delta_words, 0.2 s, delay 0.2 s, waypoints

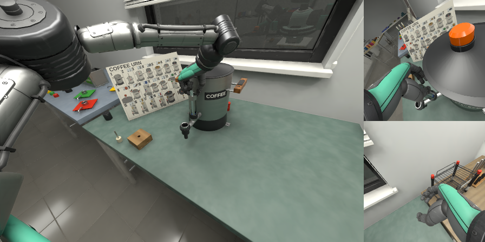R 522 45 257, -15 77 62, 99 11 11, 35, tips 15 22 125, 24 71 126, 7 72 125, -10 40 66, -21 39 60. L 26 234 450, 5 99 12, 81 3 -59, 15, tips 18 -36 123, 23 -66 125, 6 -64 125, -10 -40 62, -21 -39 56. Base. Head 20 24. Camera 1180, -6 63 77, 100 9 0

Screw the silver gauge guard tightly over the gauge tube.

R left 1t500500499i500500500m500500500r500500500l500500500 L right 1 away 2 ccw 8 open 22t497515501i501494500m500492501r500500502l500500502 E499500
